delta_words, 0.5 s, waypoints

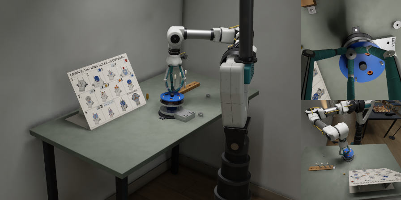R 126 929 2268, 0 100 0, 19 0 -98, 18, tips 0 -16 198, 14 8 199, -13 7 199. Base. Camera 1043, 0 40 92, 100 -1 0

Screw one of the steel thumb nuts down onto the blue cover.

R right 1 down 1 away 1 cw 69 close 15t500511496i483491493m517492493
